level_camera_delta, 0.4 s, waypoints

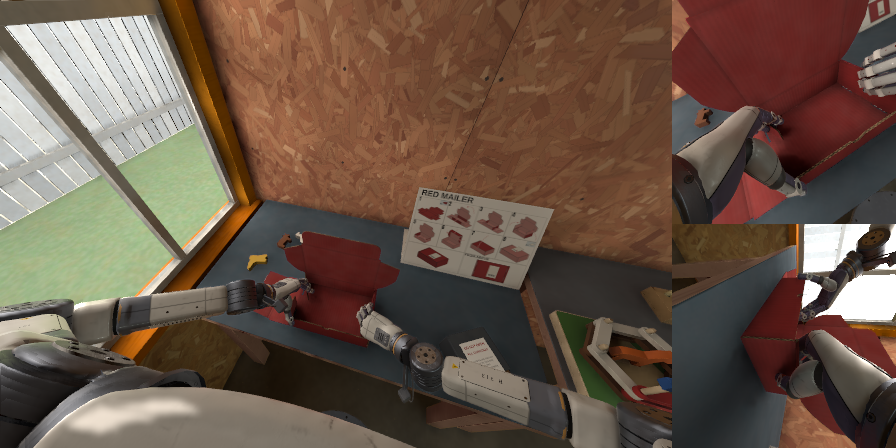R 112 701 277, 8 66 75, -97 -11 20, 4, tips 14 40 123, 23 57 125, 4 60 123, -13 60 121, -28 59 109. L -110 690 311, 32 93 -15, -42 0 -91, 96, tips 16 10 123, 21 -105 125, 4 -107 125, -14 -106 121, -28 -104 103. Camera 749, 0 72 70, 100 0 0

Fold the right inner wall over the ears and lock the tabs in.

R502514509497497499496t504525488i497484493m500496498r500498499l500500500 L501505498498501499490t498497500i500500500m489524501r521484491l500499499
